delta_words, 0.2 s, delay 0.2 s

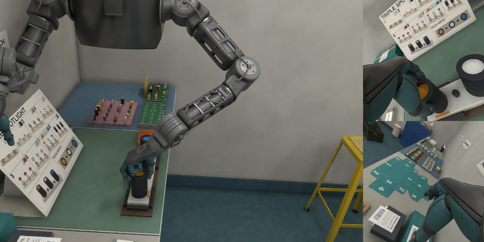R -409 463 634, 0 100 0, -3 0 -100, 96, tips 15 -12 123, 21 106 124, 4 106 125, -13 107 122. L -109 697 870, 0 100 0, 100 0 9, 49, tips 15 -13 124, 24 -77 125, 6 -77 125, -10 -43 56. Base. Camera 1626, 2 48 87, 100 -5 0

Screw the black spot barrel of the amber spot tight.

R right 0 tipaway 0 L away 1 cw 50 close 15t500482498i499509499m500509498r500500500 B500500500
